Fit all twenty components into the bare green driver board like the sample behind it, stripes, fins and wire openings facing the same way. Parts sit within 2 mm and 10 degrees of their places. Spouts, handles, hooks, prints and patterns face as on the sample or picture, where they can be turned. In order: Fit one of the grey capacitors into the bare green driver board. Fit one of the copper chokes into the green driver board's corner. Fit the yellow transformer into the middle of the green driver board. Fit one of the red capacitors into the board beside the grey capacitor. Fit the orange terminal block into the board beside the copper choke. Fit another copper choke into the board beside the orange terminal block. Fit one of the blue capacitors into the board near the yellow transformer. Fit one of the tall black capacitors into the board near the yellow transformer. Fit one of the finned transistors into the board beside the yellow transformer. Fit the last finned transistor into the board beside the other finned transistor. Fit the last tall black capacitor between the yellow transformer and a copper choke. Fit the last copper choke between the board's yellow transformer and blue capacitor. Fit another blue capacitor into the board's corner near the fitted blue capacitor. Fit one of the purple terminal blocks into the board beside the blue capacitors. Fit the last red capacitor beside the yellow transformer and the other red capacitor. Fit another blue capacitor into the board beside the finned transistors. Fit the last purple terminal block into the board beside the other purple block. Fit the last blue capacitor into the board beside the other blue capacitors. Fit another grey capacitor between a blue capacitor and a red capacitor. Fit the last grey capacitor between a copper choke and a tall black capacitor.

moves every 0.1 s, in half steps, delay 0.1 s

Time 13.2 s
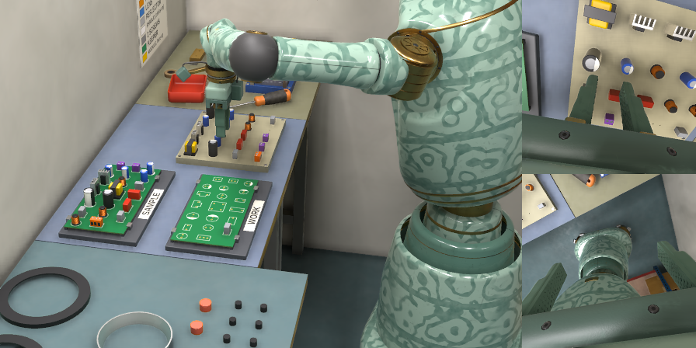C531 R539675748501600500538500592110e581636805 L476736683500600499519501598028e493662615

L495514570502498502500
L495518552
L497520530
L497516514
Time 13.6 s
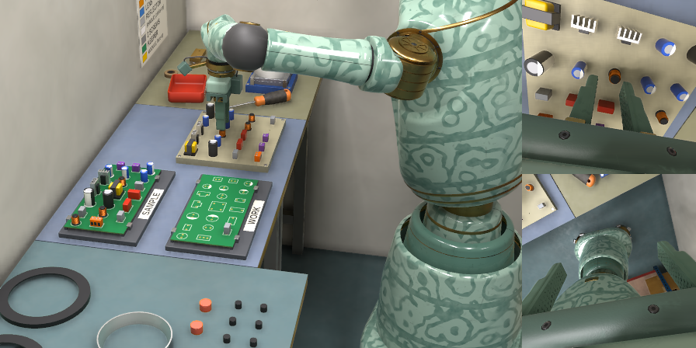C531 R539675748501600500538500592110e581636805 L475740695499600499518501598028e490664627

L500510504
hold
hold
L500498500
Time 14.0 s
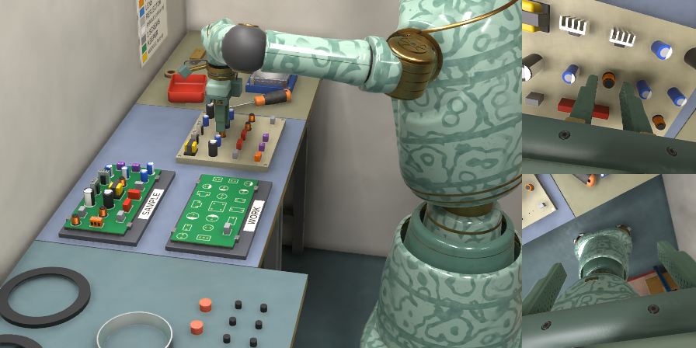C531 R539675748501600500538500592110e581636805 L475742695499600500518500598028e490665627

L500500500
L500510500
L500520500
L500520498
L500516498
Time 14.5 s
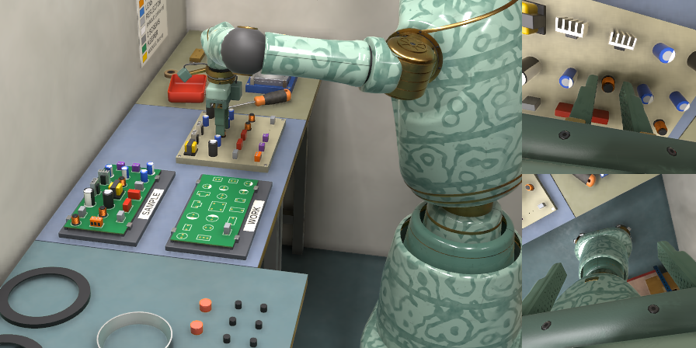C531 R539675748501600500538500592110e581636805 L475745695499600500518500598028e490667628

hold
L502502500
hold
hold
L500500500500500500472
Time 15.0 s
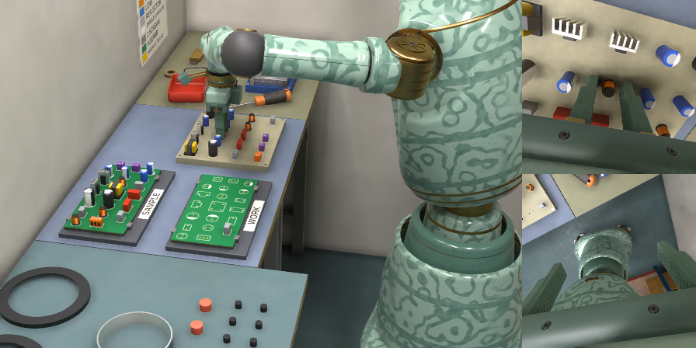C531 R539675748501600500538500592110e581636805 L475746695499600500518500598028e490667628

hold
hold
hold
L502496500
L502482498500502500500
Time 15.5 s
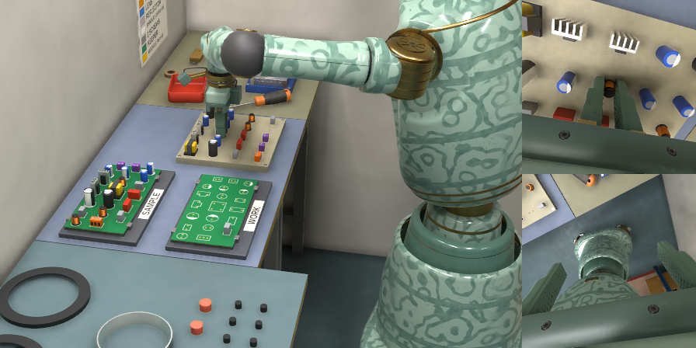C531 R539675748501600500538500592110e581636805 L475746695499600500518500598014e490668628

L501464494
L498440476
L495434449
L487452422
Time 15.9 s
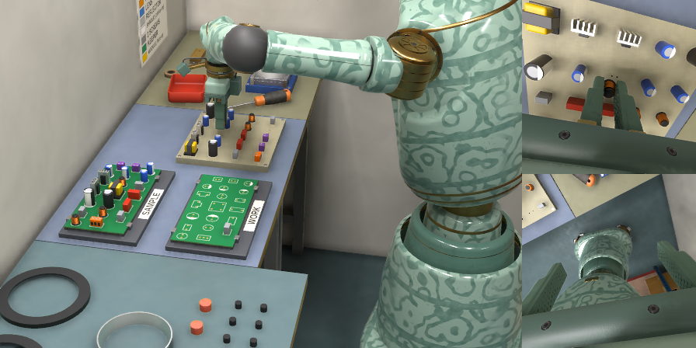C531 R539675748501600500538500592110e581636805 L474736690499600500519500598014e492662621

L485472402
L486486392
L485494390
L485498388e540508415
